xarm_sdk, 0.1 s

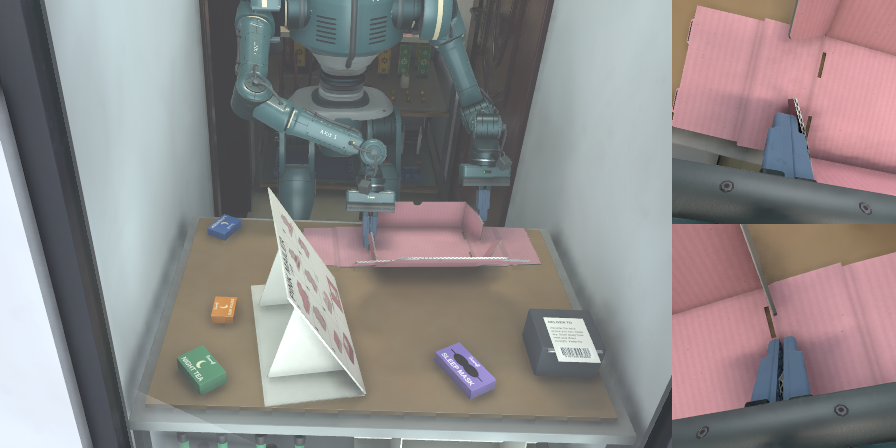R 518 14 830, 49 -4 -87, -9 -100 0, 2. L 480 288 874, 41 -1 -91, -3 -100 0, 0. Base. Camera 1785 -225 1769, -82 10 -57, 10 99 4
right.set_servo_cartesian([518.2, 13.9, 830.0, -179.7, -29.2, -5.3])
right.set_gripper_position(18)
left.set_servo_cartesian([480.1, 287.6, 873.6, 179.8, -23.9, -1.4])
left.set_gripper_position(0)
base.move(0.0, 0.0, 0.0)

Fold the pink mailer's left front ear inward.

right.set_servo_cartesian([516.4, 11.9, 810.1, -180.0, -29.8, -5.3])
right.set_gripper_position(8)
left.set_servo_cartesian([490.2, 246.8, 873.6, 179.8, -24.0, -1.4])
left.set_gripper_position(3)
base.move(-0.1, 0.1, 0.0)
